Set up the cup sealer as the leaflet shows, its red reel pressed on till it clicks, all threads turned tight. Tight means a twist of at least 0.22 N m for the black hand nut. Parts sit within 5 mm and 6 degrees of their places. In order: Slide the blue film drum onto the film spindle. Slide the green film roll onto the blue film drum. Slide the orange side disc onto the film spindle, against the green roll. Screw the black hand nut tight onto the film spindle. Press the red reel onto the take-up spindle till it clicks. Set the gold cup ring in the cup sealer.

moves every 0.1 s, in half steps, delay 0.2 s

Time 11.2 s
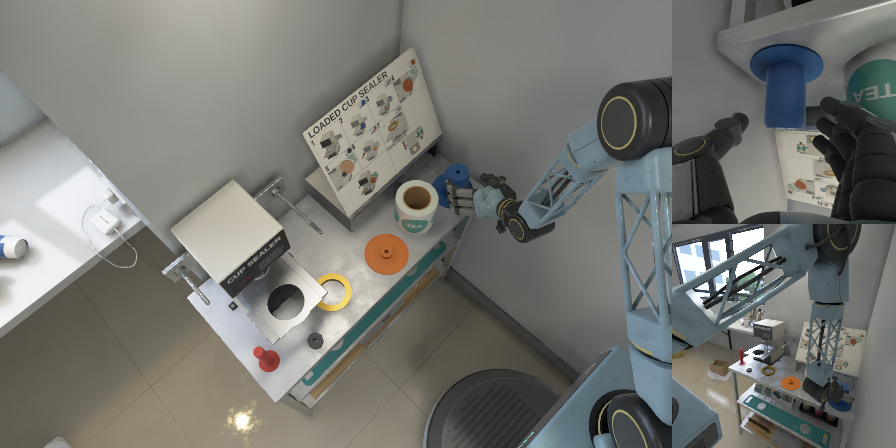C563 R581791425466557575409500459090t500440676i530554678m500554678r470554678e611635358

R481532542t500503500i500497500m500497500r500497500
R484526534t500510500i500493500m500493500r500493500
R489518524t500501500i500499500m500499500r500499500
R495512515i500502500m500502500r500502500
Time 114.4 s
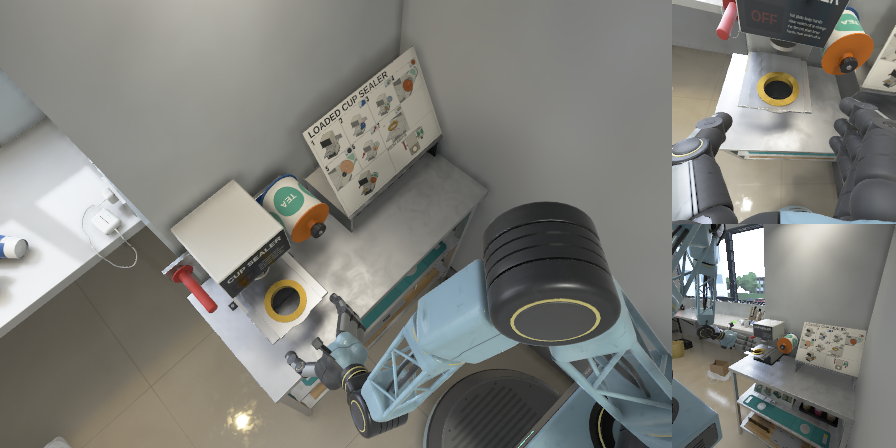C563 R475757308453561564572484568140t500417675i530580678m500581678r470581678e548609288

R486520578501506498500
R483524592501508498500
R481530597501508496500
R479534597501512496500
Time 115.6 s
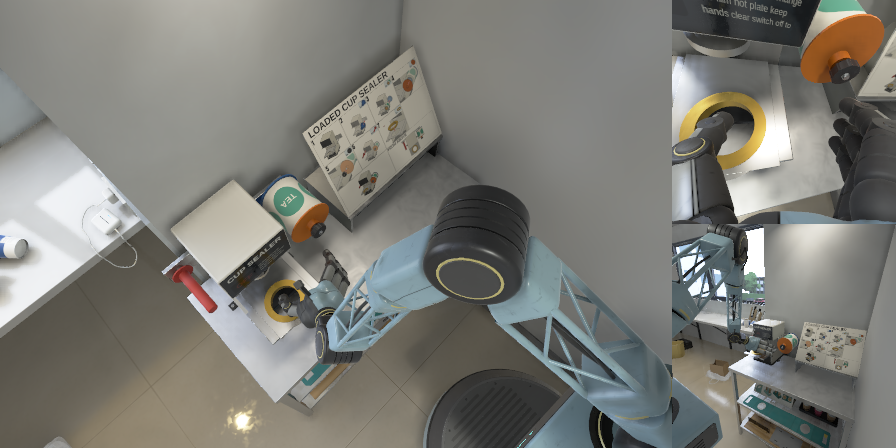C563 R466776346468562572580477555138t500418676i530580678m500580678r470580678e538627305

R486504487
R486500485
R486500485
R489500490
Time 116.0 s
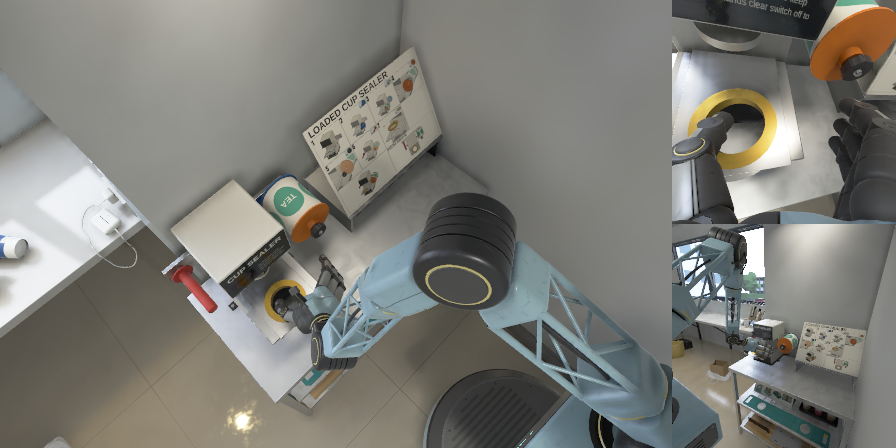C563 R463778343468562572580477555138t500418676i530580678m500580678r470580678e535630304

R491498495
R497498497
hold
hold
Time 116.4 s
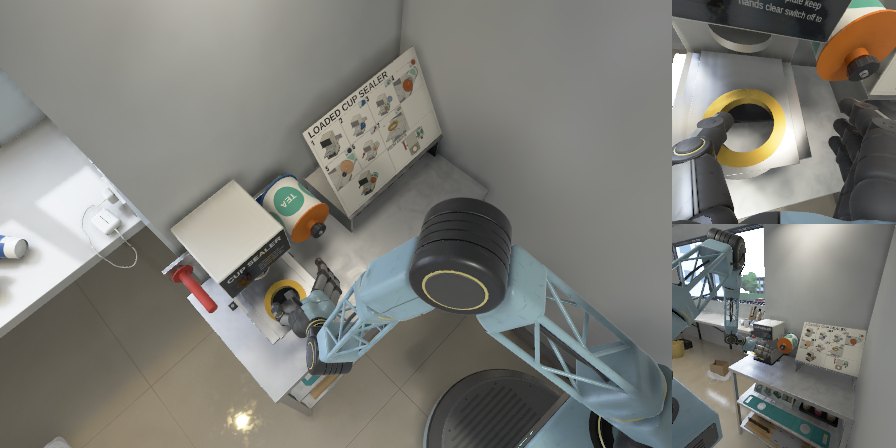C563 R461778341468562572580477555138t500418676i530580678m500580678r470580678e533631303

hold
R504498506
R511496510
R518492517
R521488520
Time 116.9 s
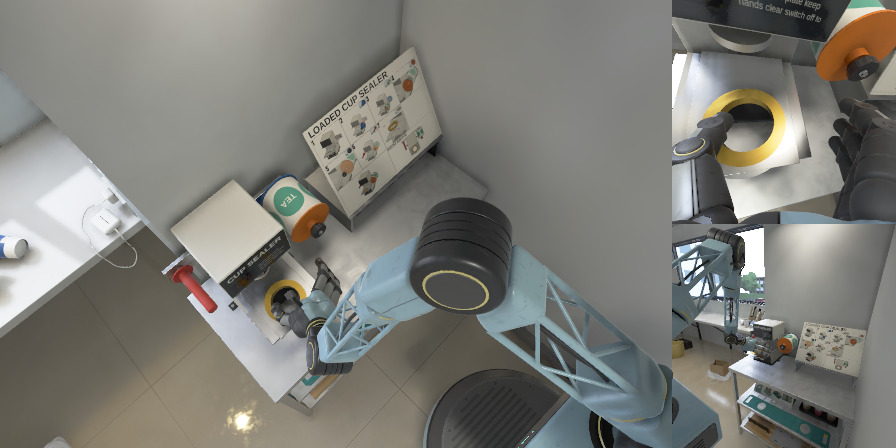C563 R461778341468562572580477555138t500418676i530580678m500580678r470580678e533631303

R526478515
R531468509
R537456492
R543454475
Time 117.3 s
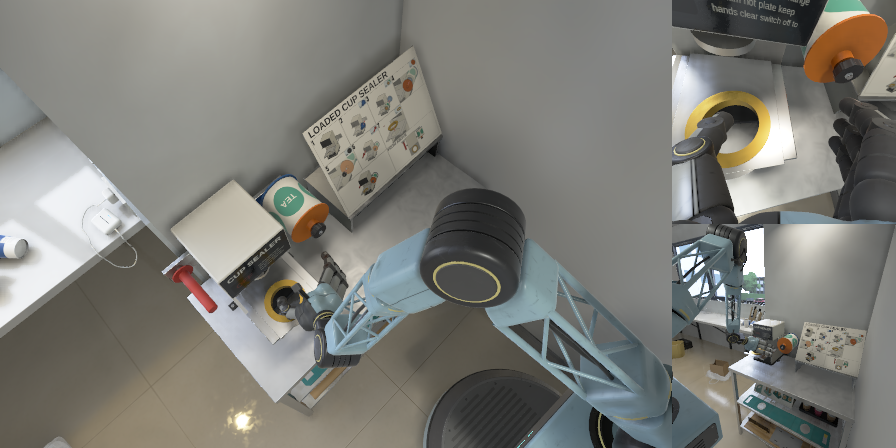C563 R466774345468562572580477555138t500418676i530580678m500580678r470580678e537628304

R551454456
R557456446
R558460442
R555464445
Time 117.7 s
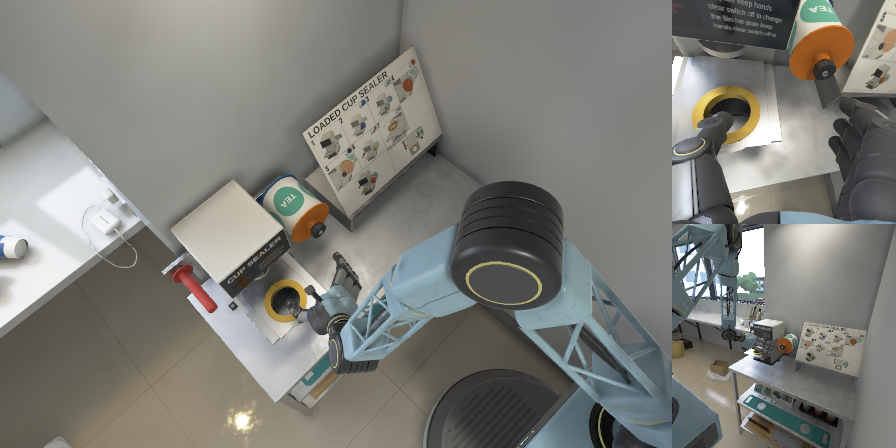C563 R475765339468562572580478555138t500418676i530580678m500580678r470580678e544618301

R543474456
R532482469
R516490484
R506496494
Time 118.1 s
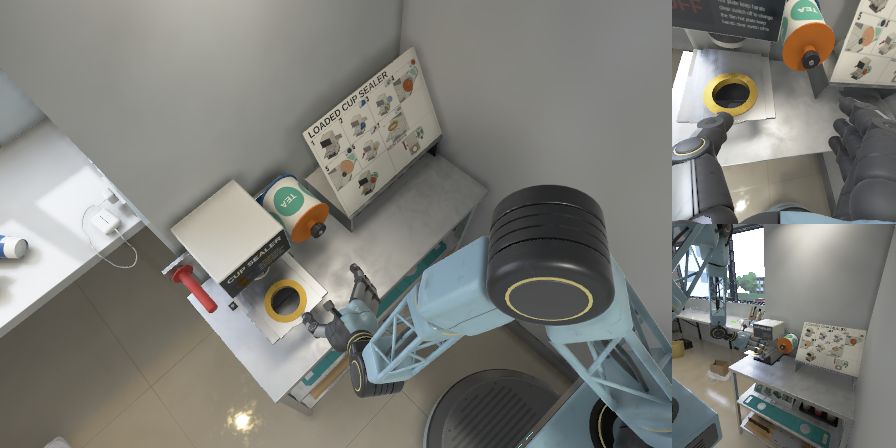C563 R485759328468562572580478555138t500418676i530580678m500580678r470580678e550609294

hold
hold
R487506513t500499500
R474512527
R459522545
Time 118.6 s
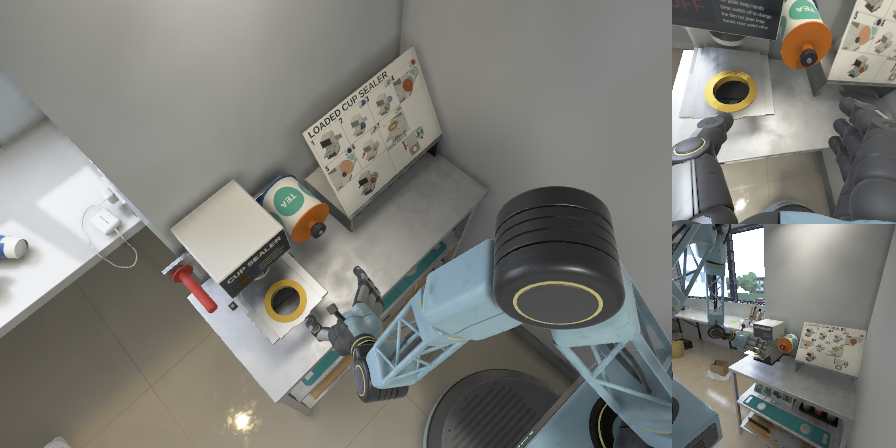C563 R486758327468562572580478555138t500418676i530580678m500580678r470580678e551608292

R449528554
R441536560
R439542561
R448546552
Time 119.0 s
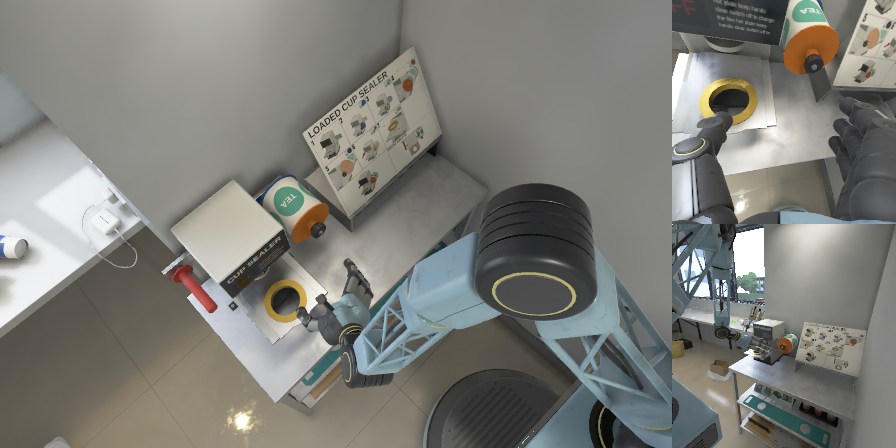C563 R480761333468562572581477555139t500417676i530580678m500580678r470580678e547613297

R460548537
R473544516
R480538504
R487528494
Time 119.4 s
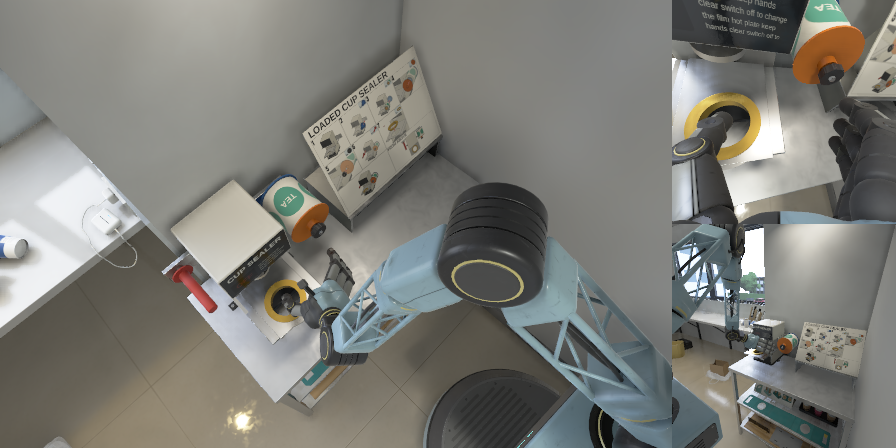C563 R468771345469562572581477555139t500417676i530580678m500580678r470580678e540623303

R489520490
R486510487
R484504484
R486502485
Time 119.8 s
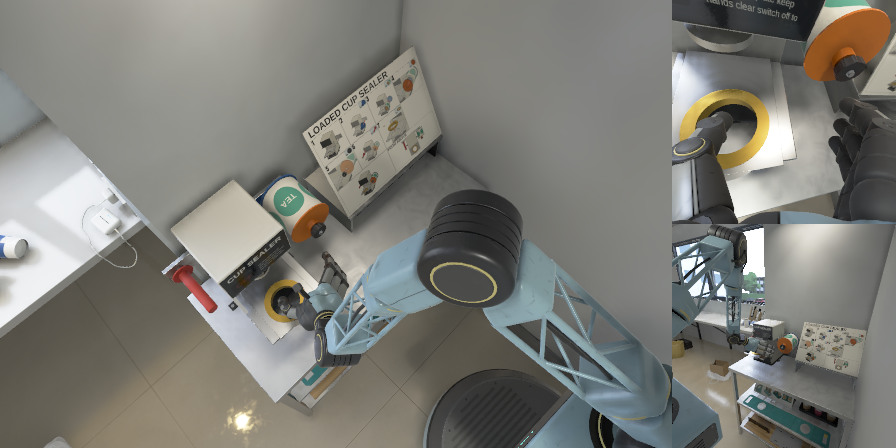C563 R465777345468562572580477555139t500417676i530580678m500580678r470580678e536629304

R487500487
R489500490
R492498493
hold
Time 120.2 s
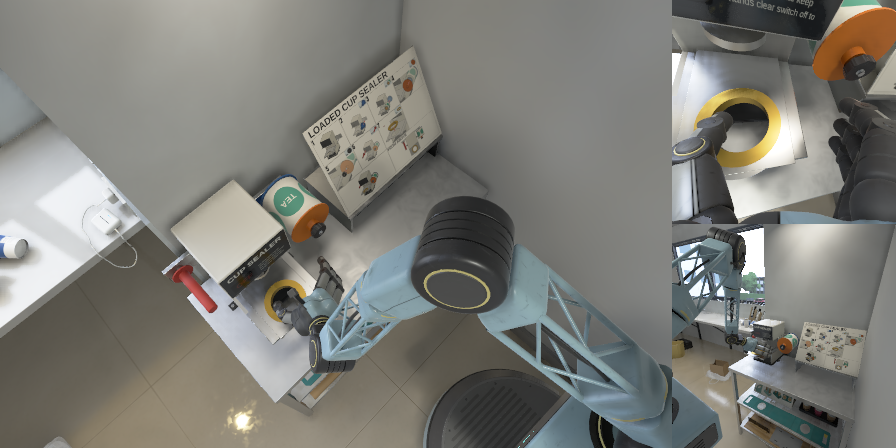C563 R462778342468562572580477555139t500417676i530580678m500580678r470580678e534630303

hold
R500500500
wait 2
R505498504
R511498510
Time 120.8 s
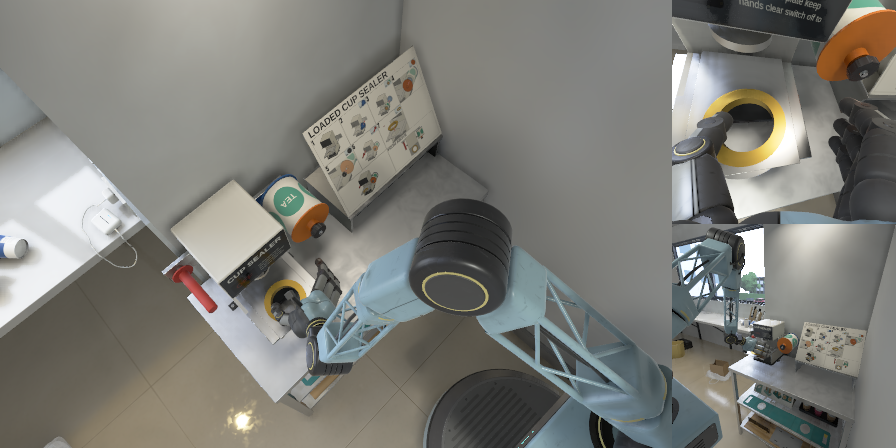C563 R461778341468562572580477555139t500417676i530580678m500580678r470580678e533631302

R518492517
R523488520
R526478515
R531468509
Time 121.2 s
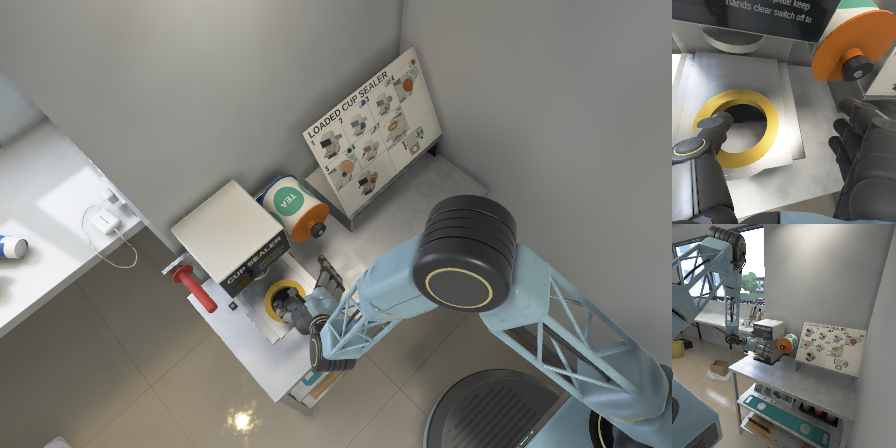C563 R463777343468562572580477555139t500417676i530580678m500580678r470580678e534630303

R534456493
R543454475
R551454456
R558456444
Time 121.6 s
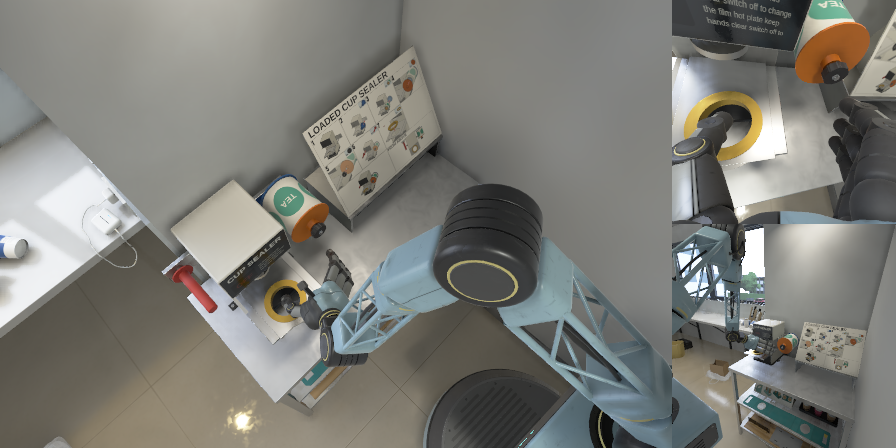C563 R468771344468562572580478555139t500417676i530580678m500580678r470580678e540623303

R558460442
R554464447
R543472456
R533480467
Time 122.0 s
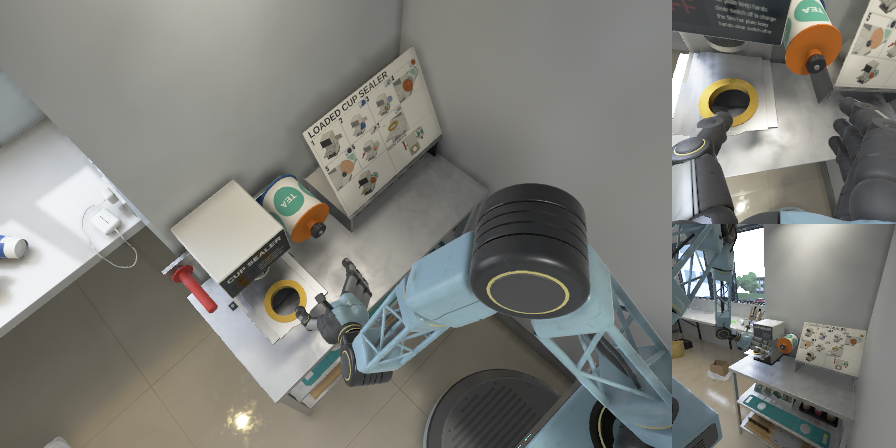C563 R481761333468562572580478555139t500417676i530580678m500580678r470580678e547613297

R517490482
hold
hold
hold
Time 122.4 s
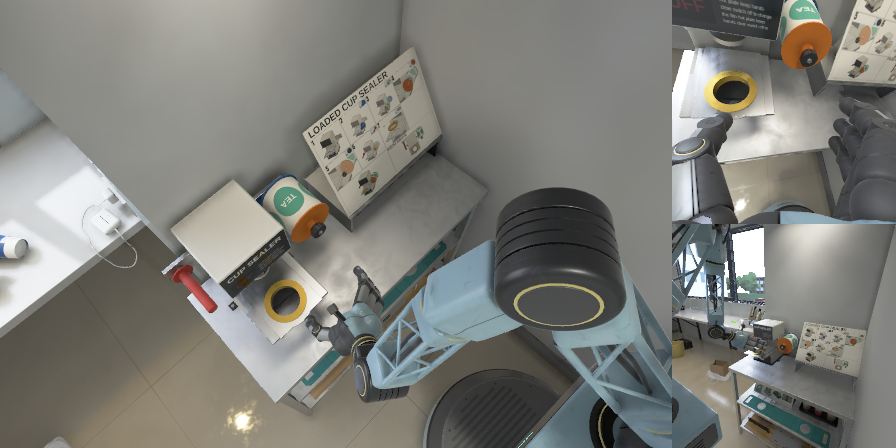C563 R486758327468562572580478555139t500417676i530580678m500580678r470580678e551608292

hold
R489504513e497508514
R476512528
R459522545
R448528554
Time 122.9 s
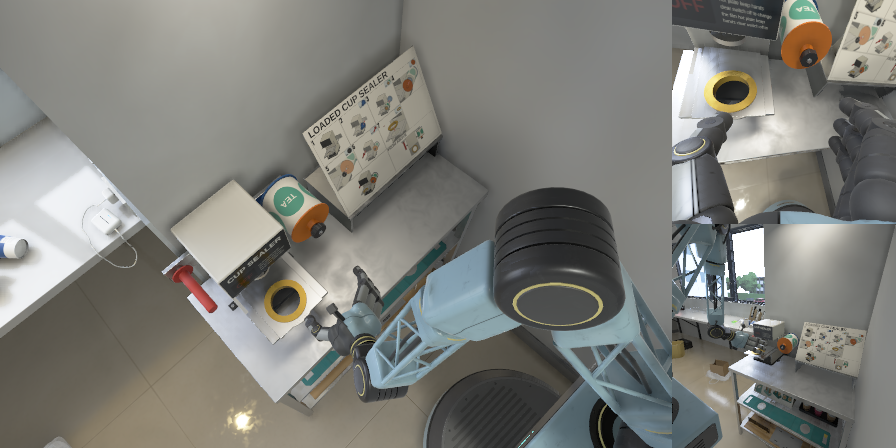C563 R486758328468562572580478555139t500417676i530580678m500580678r470580678e551608293

R439536559
R439542561
R447548549
R459548534
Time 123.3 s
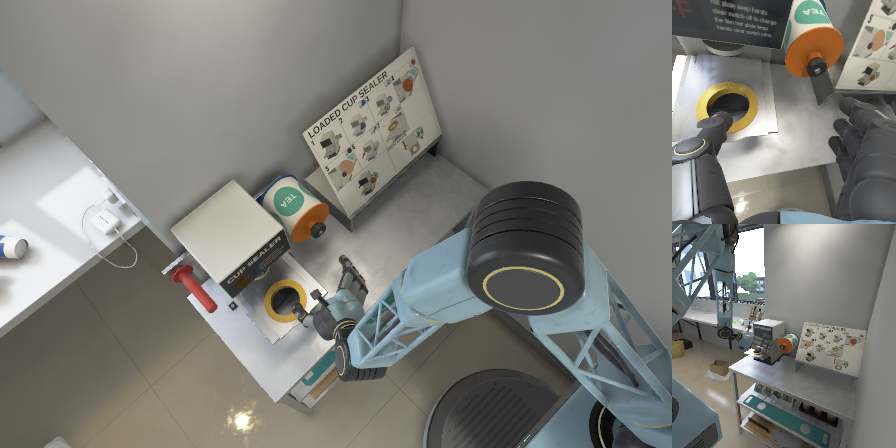C563 R476763338469562572581477555139t500417676i530580678m500580678r470580678e546615299

R473544516
R482538504
R486530493
R487522489
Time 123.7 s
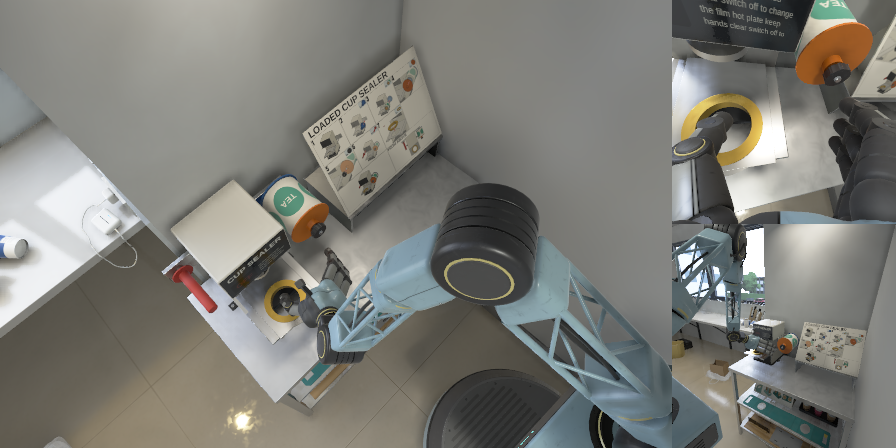C563 R467773346469562572580477555139t500417676i530580678m500580678r470580678e539625304

R486510487
R486504485
R486500485
R487500487
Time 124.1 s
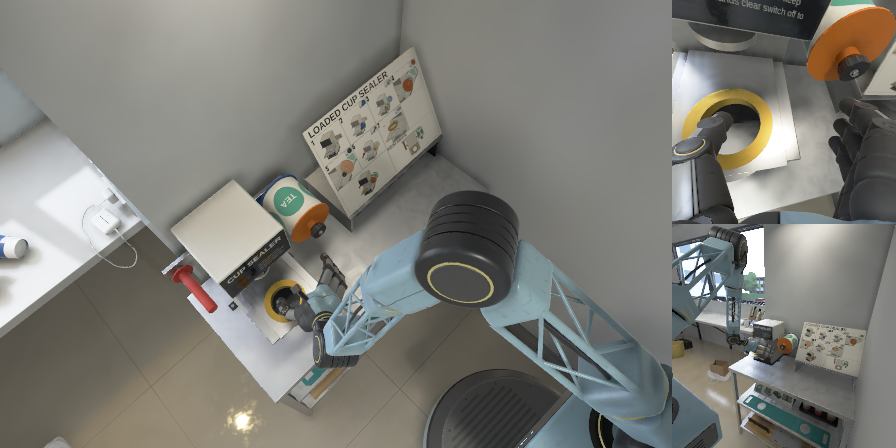C563 R464778344468562572580477555139t500417676i530580678m500580678r470580678e535630305

R489498490
R492498493
hold
hold
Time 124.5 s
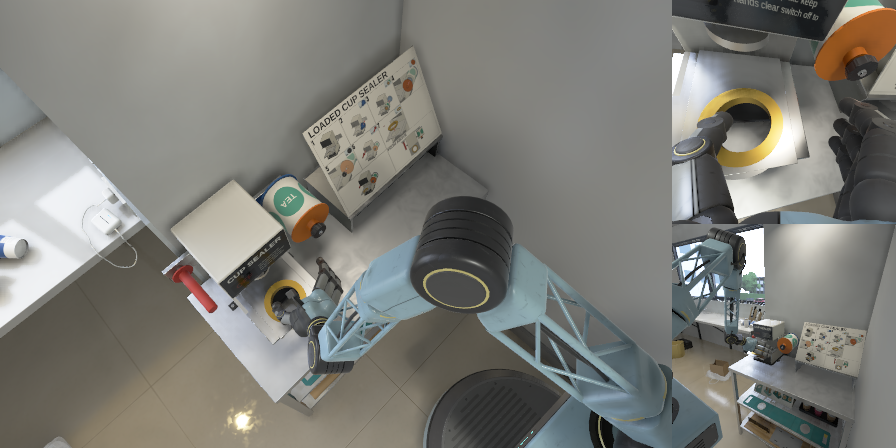C563 R461778341468562572580477555139t500417676i530580678m500580678r470580678e534631303

hold
R505498504
R511498510
R518494517
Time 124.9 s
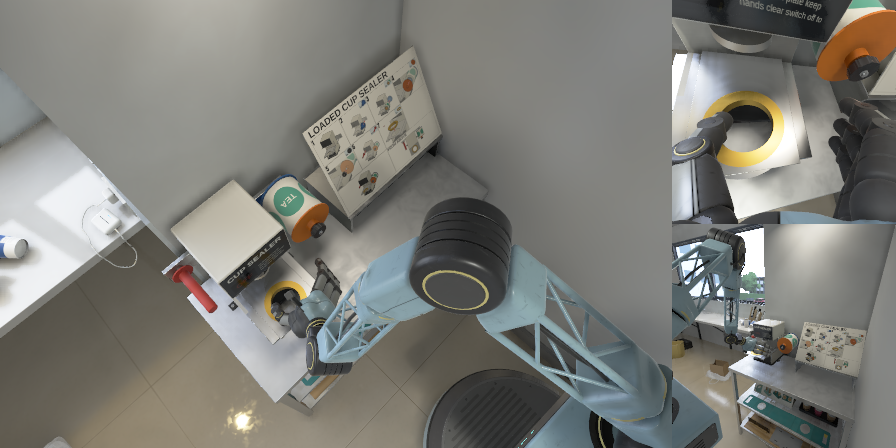C563 R461778341468562572580477555139t500417676i530580678m500580678r470580678e533631303

R523488520
R526476515
R529468508
R535456491
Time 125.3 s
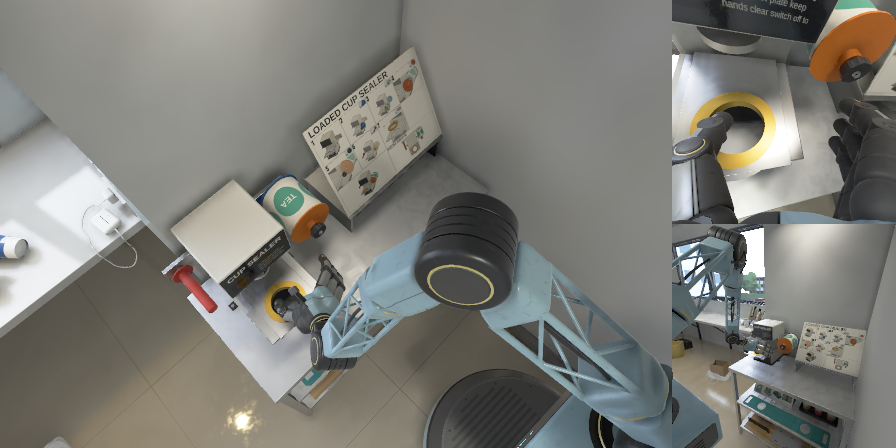C563 R463776344468562572580477555139t500417676i530580678m500580678r470580678e536629304

R543454475
R551452456
R559456446
R558460442
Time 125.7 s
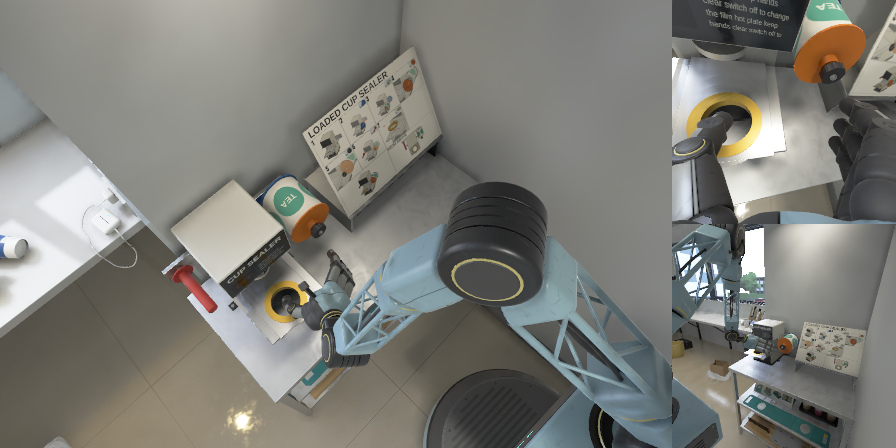C563 R469770343468562572580478555139t500417676i530580678m500580678r470580678e542621302

R555466445
R543474456
R532482469
R516488484
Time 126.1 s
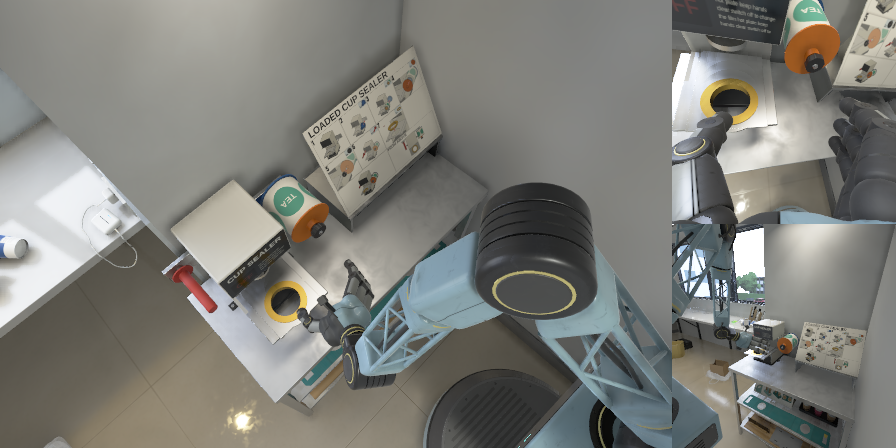C563 R482760331467562572580478555139t500417676i530580678m500580678r470580678e549611295

R506496494
hold
hold
hold
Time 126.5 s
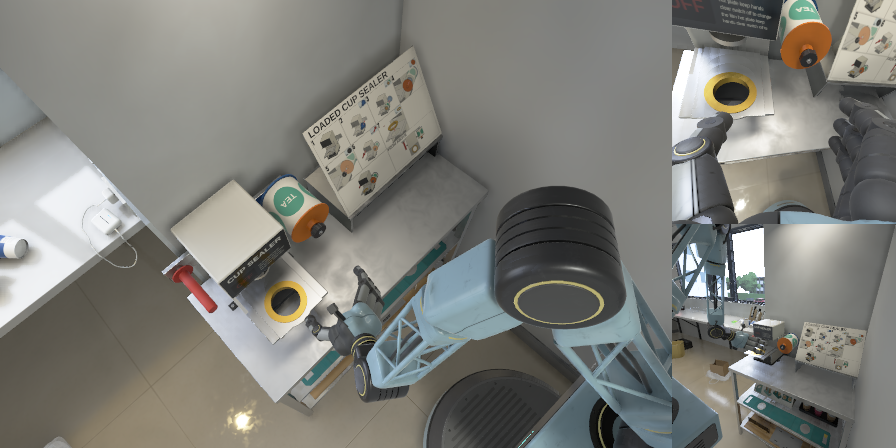C563 R486758327468562572580478555139t500417676i530580678m500580678r470580678e551608293

hold
hold
hold
hold
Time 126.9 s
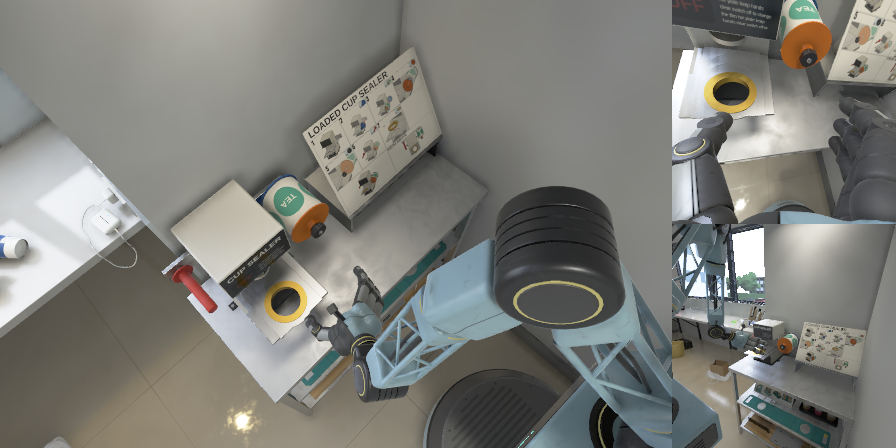C563 R486758327468562572580478555139t500417676i530580678m500580678r470580678e551608293

hold
hold
hold
hold
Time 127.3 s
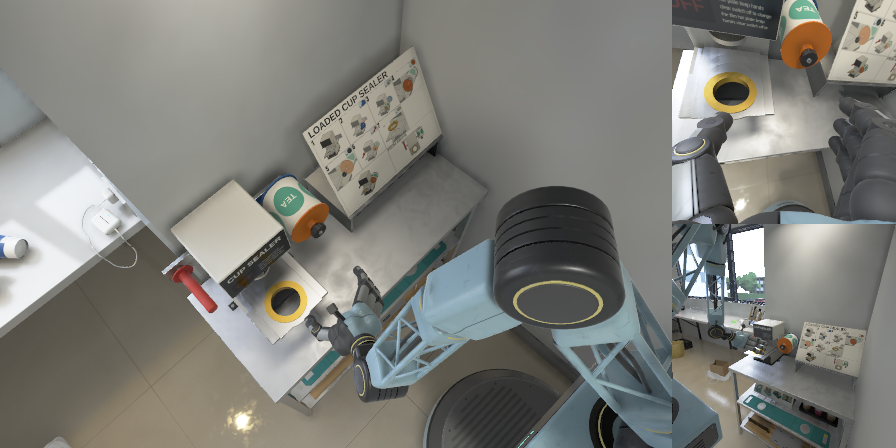C563 R486758327468562572580478555139t500417676i530580678m500580678r470580678e551608293

done
